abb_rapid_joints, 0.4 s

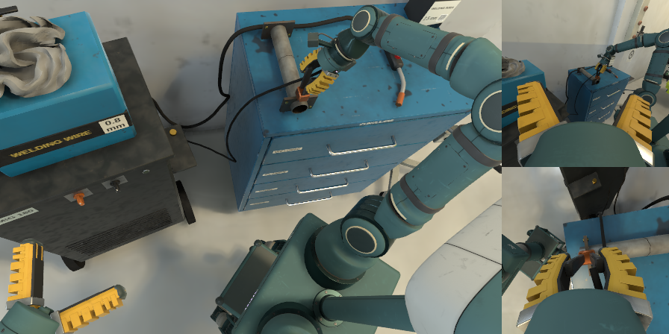R joints 13 -7 -25 115 10 56 89, 375 -416 1183, 33 32 -89, 70 -71 1, 40. L joints 2 0 -17 102 64 94 71, 438 214 1410, 14 -99 -7, -99 -14 -2, 87. Torso joints 158. Camera 275 157 1887, 11 -37 -92, -83 -55 12
T_ROB_R: MoveAbsJ [13.0,-6.8,-24.7,114.9,10.2,56.1,89.3], vmax, fine, tool0;
T_ROB_R: g_MoveTo 40.3;
T_ROB_L: MoveAbsJ [1.9,-0.4,-16.8,102.3,64.5,94.0,71.1], vmax, fine, tool0;
T_ROB_L: g_MoveTo 87.0;
Set_torso [157.8];

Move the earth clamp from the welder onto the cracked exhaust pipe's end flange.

T_ROB_R: MoveAbsJ [13.2,-5.7,-25.3,115.7,10.8,54.8,88.1], vmax, fine, tool0;
T_ROB_R: g_MoveTo 30.4;
T_ROB_L: MoveAbsJ [1.8,-0.3,-16.7,102.2,64.5,93.8,71.2], vmax, fine, tool0;
